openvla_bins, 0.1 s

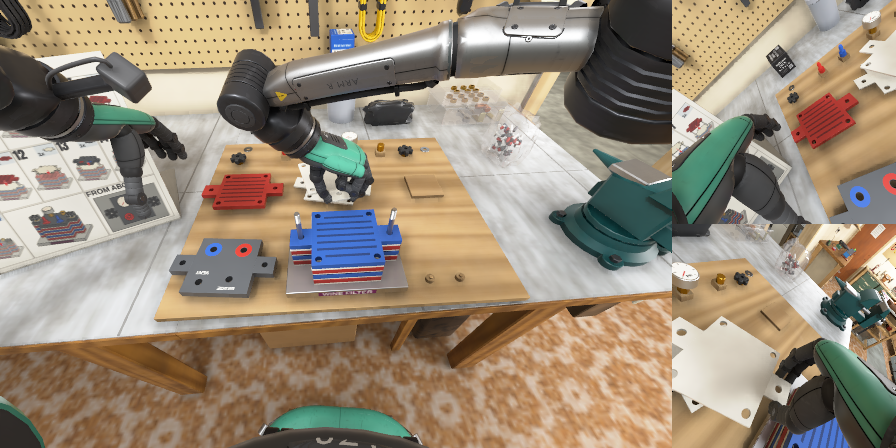R 7 -53 452, 2 64 77, 96 -23 17, 27, tips 15 26 124, 23 68 125, 6 68 125, -10 43 55, -22 42 51. L -260 -66 387, 0 66 75, 6 75 -66, 96, tips 15 20 118, 21 -114 120, 4 -114 121, -12 -115 117, -28 -112 97. Base. Head 3 44. Camera 391, 0 -66 -75

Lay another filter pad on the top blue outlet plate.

131 128 122 128 118 117 33 128 128 128 128 128 128 128 128 128 128 128 128 128 128 128 128 128 128 128 128 128 255 128 128 128 128 128 128 128 128 128 128 128 128 128 128 128 128 128 128 128 128
